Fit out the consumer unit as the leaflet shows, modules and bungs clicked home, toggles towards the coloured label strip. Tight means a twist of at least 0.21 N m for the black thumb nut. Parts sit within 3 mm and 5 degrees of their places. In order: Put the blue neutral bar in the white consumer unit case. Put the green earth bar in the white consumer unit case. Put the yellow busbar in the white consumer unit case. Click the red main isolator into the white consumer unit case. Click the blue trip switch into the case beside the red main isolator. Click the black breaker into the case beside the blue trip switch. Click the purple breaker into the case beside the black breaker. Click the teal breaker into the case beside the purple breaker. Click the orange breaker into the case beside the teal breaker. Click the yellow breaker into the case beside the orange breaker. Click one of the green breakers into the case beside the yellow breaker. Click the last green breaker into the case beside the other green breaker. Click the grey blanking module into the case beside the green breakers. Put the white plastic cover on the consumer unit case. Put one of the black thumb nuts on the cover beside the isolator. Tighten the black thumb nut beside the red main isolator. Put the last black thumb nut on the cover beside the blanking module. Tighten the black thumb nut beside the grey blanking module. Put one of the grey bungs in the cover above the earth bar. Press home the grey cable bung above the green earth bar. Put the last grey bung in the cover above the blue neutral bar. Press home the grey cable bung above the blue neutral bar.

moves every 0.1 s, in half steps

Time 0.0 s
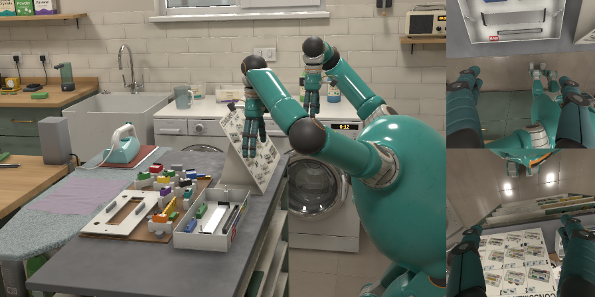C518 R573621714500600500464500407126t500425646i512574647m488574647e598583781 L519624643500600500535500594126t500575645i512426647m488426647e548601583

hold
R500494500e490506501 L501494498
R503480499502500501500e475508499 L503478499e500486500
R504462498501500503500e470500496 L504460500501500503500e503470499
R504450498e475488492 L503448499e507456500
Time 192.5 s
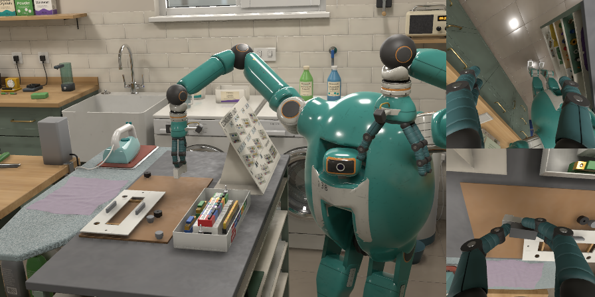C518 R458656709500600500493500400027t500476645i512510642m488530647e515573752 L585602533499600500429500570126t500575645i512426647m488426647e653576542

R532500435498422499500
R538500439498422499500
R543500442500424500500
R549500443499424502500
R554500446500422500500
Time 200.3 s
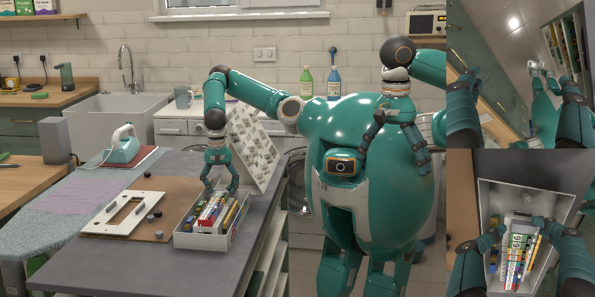C518 R490669673502600500600498496050t500467645i512528646m488540647e496590745 L585602533499600500429500570126t500575645i512426647m488426647e653576542

R502426501i500506501m500495500
R502422501m500496500
R500432500
R498452499
R500472500
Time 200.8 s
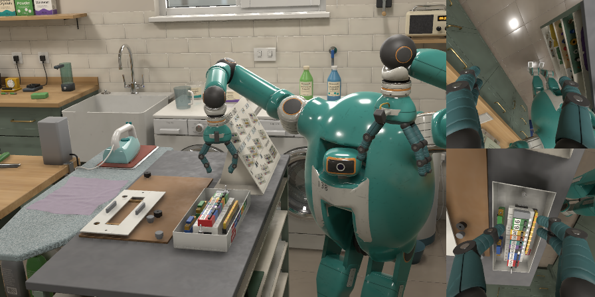C518 R490651673502600500600498496053t500465645i512534647m488535647e500585747 L585602533499600500429500570126t500575645i512426647m488426647e653576542

R499486502
hold
R500500500
hold
B499499500
B494496500
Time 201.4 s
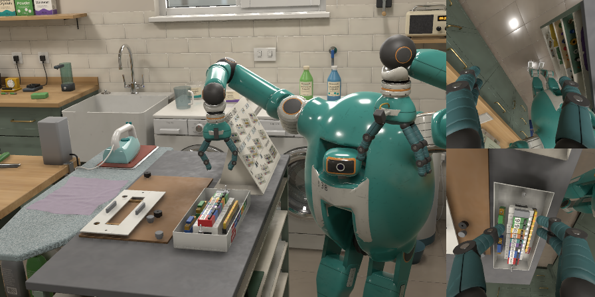C518 R490649673502600500600498496053t500465645i512534647m488535647e501585747 L585602533499600500429500570126t500575645i512426647m488426647e653576542

B487490500
B483487500
B486489500
hold
hold
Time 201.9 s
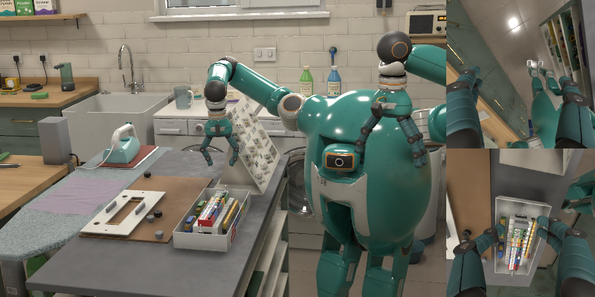C518 R491649682502600499600498496053t500465645i512534647m488535647e502585755 L586602542499600499429500570126t500575645i512426647m488426647e654576550

hold
hold
hold
hold
hold
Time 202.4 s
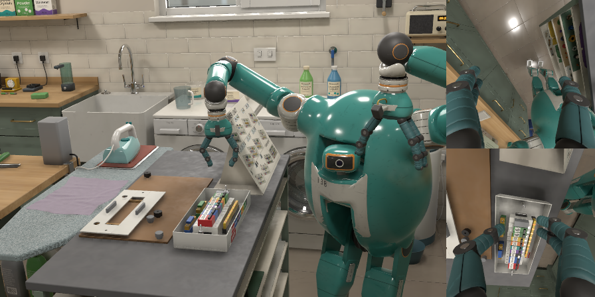C518 R491649681502600500600498496053t500465645i512534647m488535647e501585755 L586602541499600500429500570126t500575645i512426647m488426647e654576549

hold
hold
hold
B503502500
B513508500
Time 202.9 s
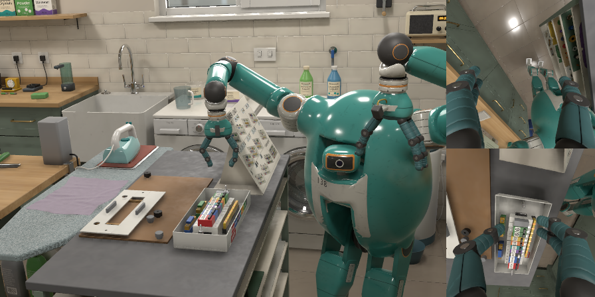C518 R491649680502600499600498496053t500465645i512534647m488535647e501585754 L586602540499600499429500570126t500575645i512426647m488426647e654576549

B526516500
B538523500
B544527499
B544527499
B537522500
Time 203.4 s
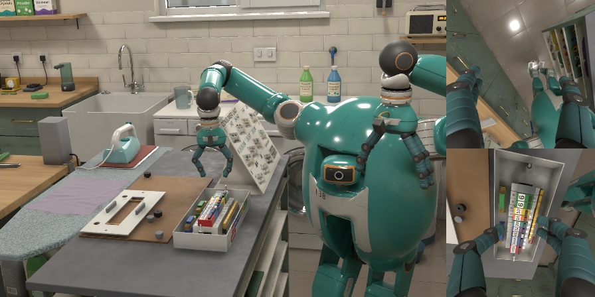C518 R485649655502600500600498495053t500465645i512534647m488535647e496585732 L580603514500600500429500570126t500575645i512426647m488426647e648576527

B525515500
hold
hold
hold
hold
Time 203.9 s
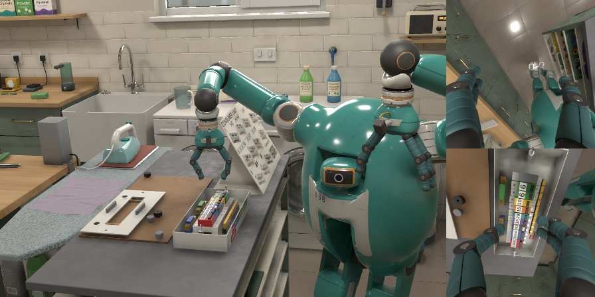C518 R485649652502600500600498495053t500465645i512534647m488535647e495585725 L579602512499600500429500570126t500575645i512426647m488426647e647576520

hold
hold
hold
hold
hold
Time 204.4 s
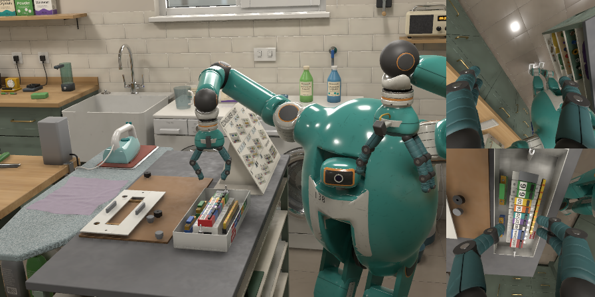C518 R485649652502600500600498495053t500465645i512534647m488535647e495585725 L579602511499600500429500570126t500575645i512426647m488426647e647576520

hold
R486504503t500496501i500505500m500504500
R469508509500502500500t500487501i500513500m500512500
R440516517500504500500t500479500i500521500m500520500
R414522522499506502500t500475500i500526500m500526500
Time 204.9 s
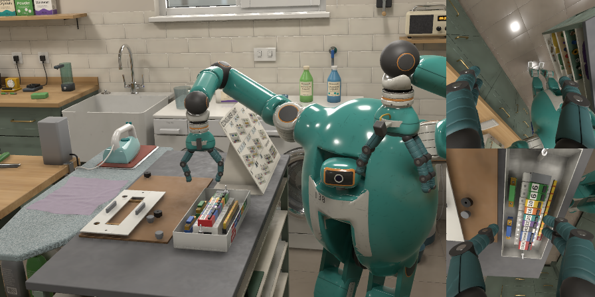C518 R475651654502600500600498493082t500450646i512549647m488548647e495585726 L579602511499600500429500570126t500575645i512426647m488426647e647576520

R396528528499508502500t500473499i500525500m500527499
R388530530501508503500t500481500i500521499m500521499
R384530532501508503500t500490500
R384530532501510503500t500495500
R382532531501512503500t500497499
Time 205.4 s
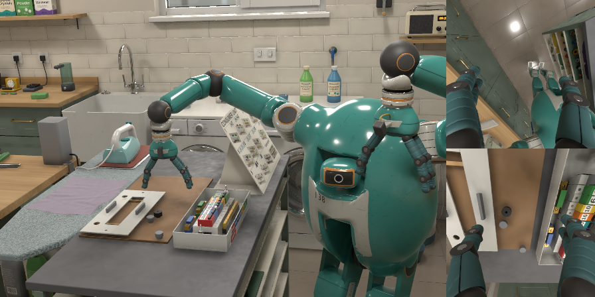C518 R445659663502600500599498485126t500426646i512574646m488574646e490591723 L579602511499600500429500570126t500575645i512426647m488426647e647576520

R382532531501510503500
R385530531501508503500t500499500
R391528529501508503500
R408528524501508503500
R427526519
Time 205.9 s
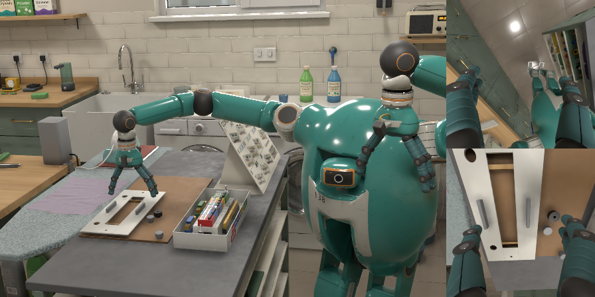C518 R417668671502600500597498477126t500424646i512574646m488574647e479605713 L579602511499600500429500570126t500575645i512426647m488426647e647576520

R456522511
R482520503
R494512499
R498506499
hold
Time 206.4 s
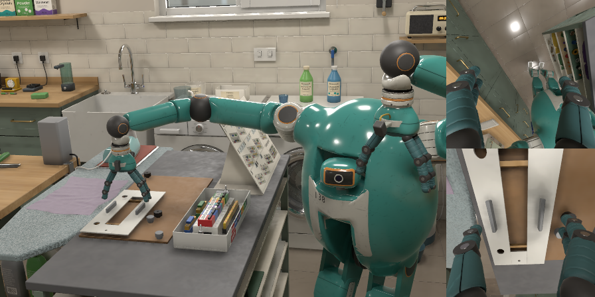C518 R413671671501600500597499477126t500425646i512574646m488574647e477609709 L579602511499600500429500570126t500575645i512426647m488426647e647576520

hold
hold
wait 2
Re503484499
hold
Re502476497
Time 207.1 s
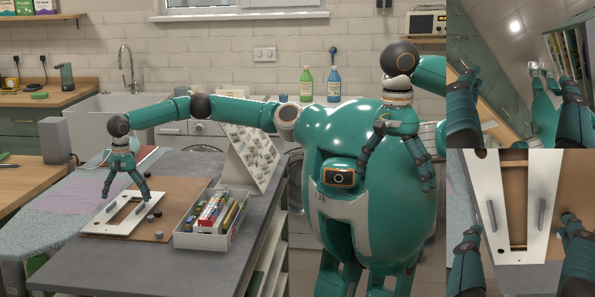C518 R413671671501600500597499477126t500425646i512574646m488574647e477607709 L579602511499600500429500570126t500575645i512426647m488426647e647576520

hold
Re502478497
Re501476494
hold
Re502484497
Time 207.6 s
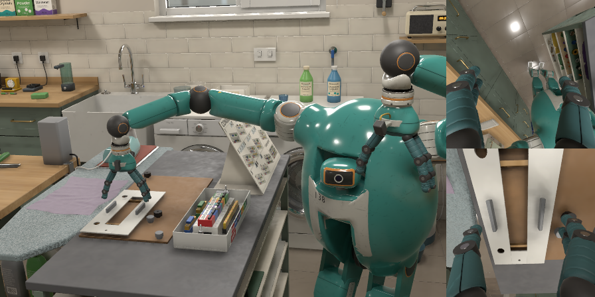C518 R413671671500600500597500477126t500425646i512574646m488574647e477602708 L579602511499600500429500570126t500575645i512426647m488426647e647576520

R500502500500502500500e503480495
Re503480495
R500498500e501482494
Re501482491
Re501482491
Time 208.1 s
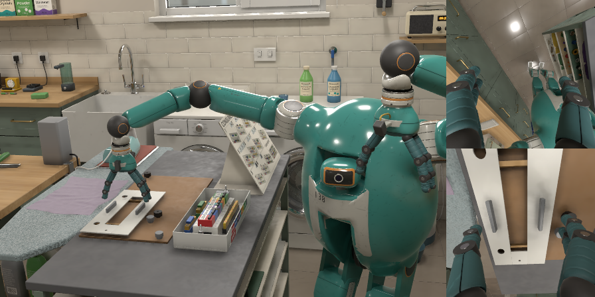C518 R413671671500600500597500477126t500425646i512574646m488574647e478597706 L579602511499600500429500570126t500575645i512426647m488426647e647576520

Re501482491
R500500500
hold
hold
hold
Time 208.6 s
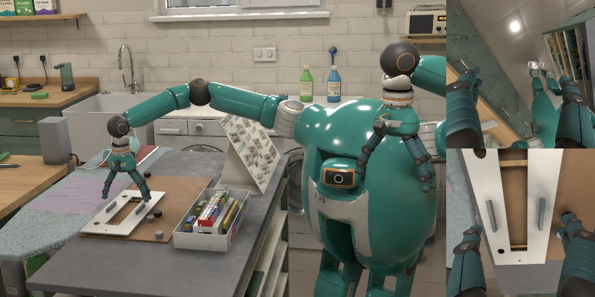C518 R413671672500600500597500477126t500425646i512574646m488574647e478595705 L579602511499600500429500570126t500575645i512426647m488426647e647576520

hold
R496514507t500502500i500498500m500498500
R493526512t500505500i500494500m500495500
R493530512m500495500
R495528509t500504500i500495500m500495500
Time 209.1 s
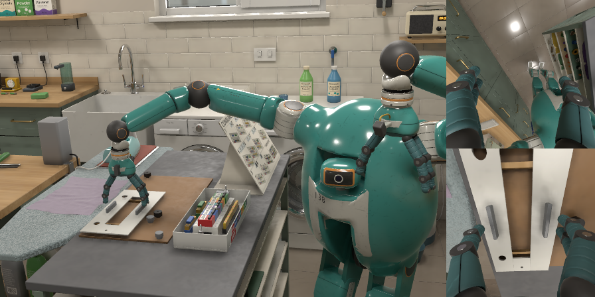C518 R412676674500600500597500477122t500429646i512568647m488569647e477596704 L579602511499600500429500570126t500575645i512426647m488426647e647576520

R498524503t500503500i500495500m500496500
R500518500t500503500i500495500m500496500
R500510500t500503500i500495500m500496500
Rt500503500i500495500m500496500
Rt500503500i500495500m500496500
